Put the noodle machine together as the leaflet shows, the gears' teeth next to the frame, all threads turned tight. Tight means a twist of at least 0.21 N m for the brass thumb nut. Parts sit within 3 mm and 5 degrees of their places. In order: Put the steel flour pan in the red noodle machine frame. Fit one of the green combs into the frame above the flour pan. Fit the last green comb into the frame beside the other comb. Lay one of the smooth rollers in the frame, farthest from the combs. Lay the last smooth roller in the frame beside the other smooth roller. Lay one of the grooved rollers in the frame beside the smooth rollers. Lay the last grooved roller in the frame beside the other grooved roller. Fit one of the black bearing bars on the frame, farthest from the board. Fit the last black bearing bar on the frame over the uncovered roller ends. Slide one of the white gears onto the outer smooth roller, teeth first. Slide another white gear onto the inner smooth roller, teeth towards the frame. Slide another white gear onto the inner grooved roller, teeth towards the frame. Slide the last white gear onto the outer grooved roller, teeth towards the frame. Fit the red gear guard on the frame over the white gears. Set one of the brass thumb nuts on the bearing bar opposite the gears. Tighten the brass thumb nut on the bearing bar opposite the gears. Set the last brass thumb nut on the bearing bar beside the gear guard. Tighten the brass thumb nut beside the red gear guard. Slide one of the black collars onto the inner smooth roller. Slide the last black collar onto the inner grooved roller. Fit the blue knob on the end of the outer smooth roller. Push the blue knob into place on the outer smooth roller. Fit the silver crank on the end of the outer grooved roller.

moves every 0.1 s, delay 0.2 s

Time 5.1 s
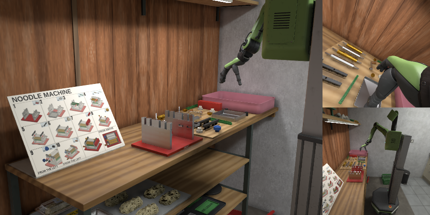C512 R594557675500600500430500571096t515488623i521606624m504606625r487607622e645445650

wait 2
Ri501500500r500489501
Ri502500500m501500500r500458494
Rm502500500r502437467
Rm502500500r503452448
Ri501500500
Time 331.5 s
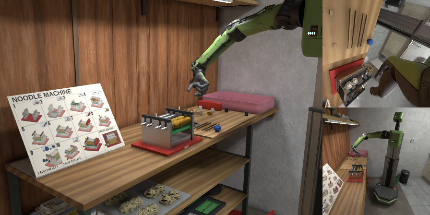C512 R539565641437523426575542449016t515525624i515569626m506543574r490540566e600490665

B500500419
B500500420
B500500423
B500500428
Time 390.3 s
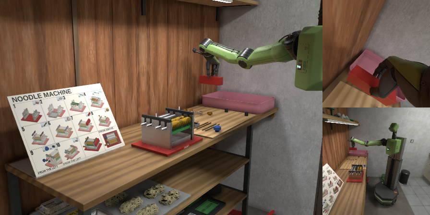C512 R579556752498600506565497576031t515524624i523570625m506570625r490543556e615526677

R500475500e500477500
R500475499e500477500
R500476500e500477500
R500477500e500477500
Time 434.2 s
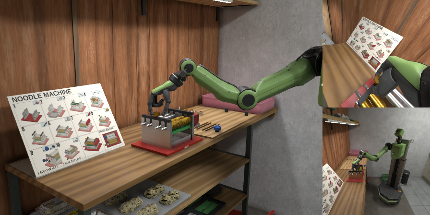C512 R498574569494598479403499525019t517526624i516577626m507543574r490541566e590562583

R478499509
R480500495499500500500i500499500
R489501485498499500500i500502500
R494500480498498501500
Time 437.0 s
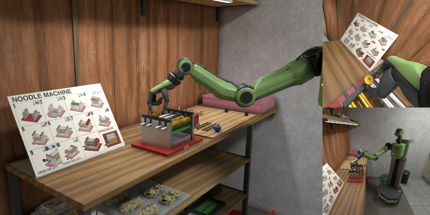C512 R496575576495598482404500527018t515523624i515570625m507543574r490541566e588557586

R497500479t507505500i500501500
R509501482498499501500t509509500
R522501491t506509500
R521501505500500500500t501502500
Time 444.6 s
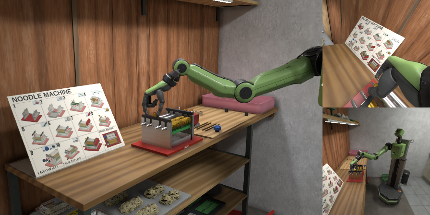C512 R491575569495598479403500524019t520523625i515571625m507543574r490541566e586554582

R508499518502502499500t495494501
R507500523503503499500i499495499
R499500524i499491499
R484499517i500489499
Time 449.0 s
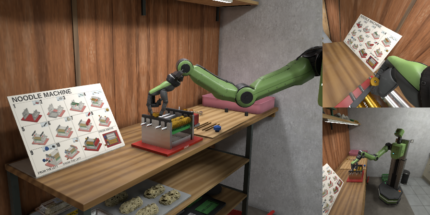C512 R495575572495598480403500525011t515529624i515566625m507543572r490541564e588559584

Rm500500497r500500497
Rm500500497r500500497
hold
Rm500500497r500501497
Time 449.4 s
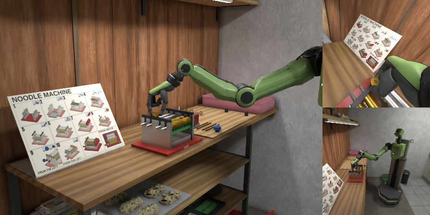C512 R495575572495598480403500526011t515529624i515566625m507544569r490541561e588559584

hold
Rm500500497
R500499501m500501498r500501499
hold
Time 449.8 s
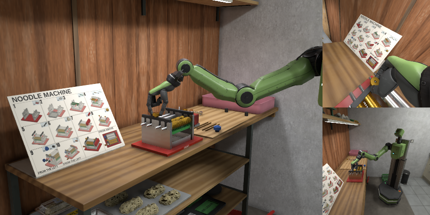C512 R495575572495598480403500525011t515529624i515566625m507544565r490542557e588559584

hold
R500499501497504501500
R500500502494508502500
R501500502492511503500
R501500502491511503500
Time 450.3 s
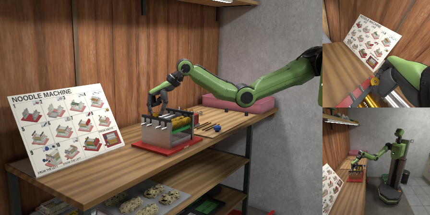C512 R495575572494598479404500527011t515529624i515566625m507545563r490543556e588559584

R501500503491511504500
R502500503491511504500t508536484m500501499
R502500503491511505500
R502500503491510505500
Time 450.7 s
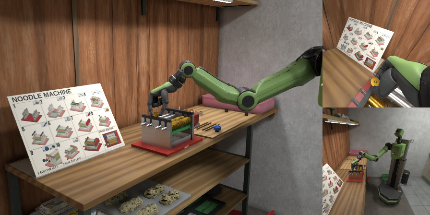C512 R495575571487594470408500540011t512529624i515566625m507545563r490543556e590563585

R502501503492509505500
R502500503494507504500
R501500503496504502500t510536484
R501500502
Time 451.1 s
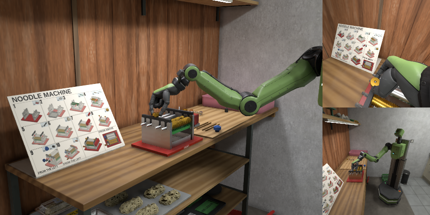C512 R495575572474588459416500554012t512529624i515566625m507546562r490543556e594569586

hold
hold
hold
R501500502497503503500
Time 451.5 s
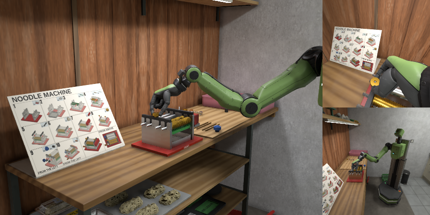C512 R495575572471586457418501557012t513529624i515566625m507546562r490543556e595570586

R502500503493506506500
R503501503491508507500
R502501503490508508500t511535484
R502501503490508509500
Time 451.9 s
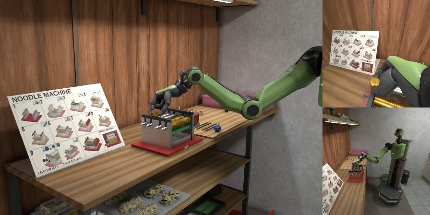C512 R496575572466583455420500560012t513529624i515566625m507546562r490543556e596573587

R503501503490507509500
R502501503492506508500
R501501503493504506500
R501500502496503504500
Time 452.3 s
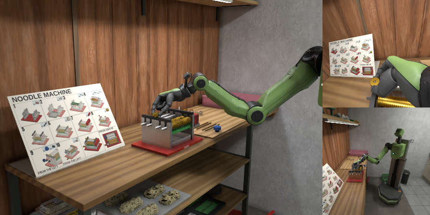C512 R496576572450569448427500569012t514529624i515567625m507546562r490543556e602579588

hold
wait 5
R501499504
hold
hold
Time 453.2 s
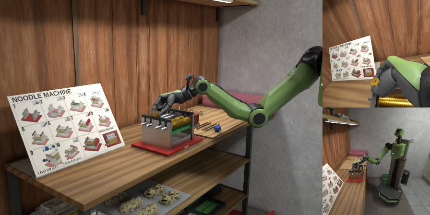C512 R496576572446564446429500570012t514529624i515567625m507546562r490543556e604582589

Rt508527490i504473490
Rt503510498i501490498
Rt500499500i500501500
Rt500498500i500502500
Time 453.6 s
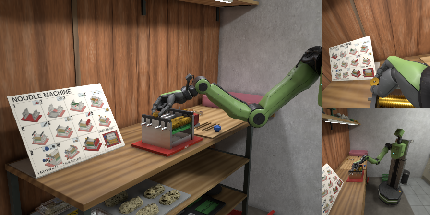C512 R496576572446564446429500570012t514529624i515567625m507545562r490543556e604582589

Rt500498500i500503500
Rt500497500i500504500
Rt501495500m500499505r500499504
Rm500499506r500499505
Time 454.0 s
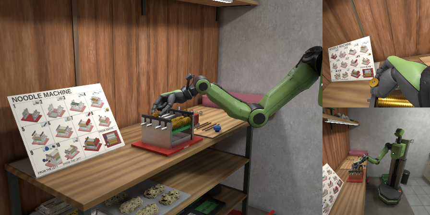C512 R496575573446564446430500571018t514525624i515570626m507545562r490543556e604582589

Rm499500506r500499505
Rt501500500m499500506r500499505
Rm500499505r500499505
Rm500499504
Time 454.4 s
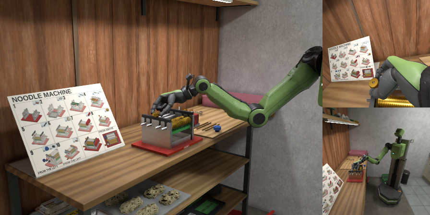C512 R496575573446564446430500571023t514521624i515573626m506545569r490541562e604582589

Rm500500502
hold
Rm500500501
hold
hold
R500500499
R500500498
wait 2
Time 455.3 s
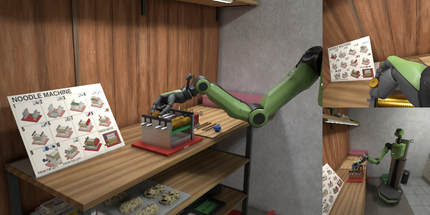C512 R496576573446564446430500571022t515521624i515573626m506543574r490540566e604582589

hold
R498500499505497495500
R497499499511494490500
R496497498516490486500
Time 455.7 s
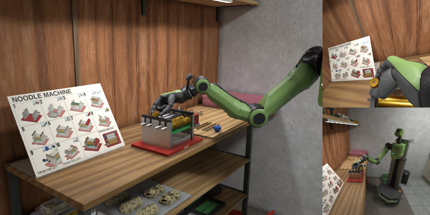C512 R496576572446565446429500571022t515521624i515573626m506543574r490540566e604582589

R497497498519486485500
R497496498521482486500
R497497498520480487500
R497498498518481490500
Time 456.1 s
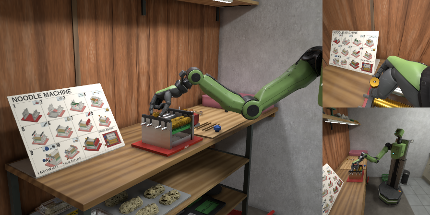C512 R495576572466583455420500560022t515521624i515573626m506543574r490540566e596573587

R498499498515483493500
R499499499512485495500
R499499499509489497500
R500500499505494499500
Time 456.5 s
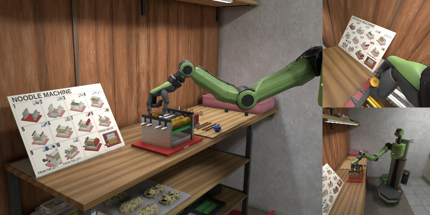C512 R495575572491596475406500533022t515521624i515573626m506543574r490540566e590562585

R500500499
R500500500500500500500
hold
hold
hold
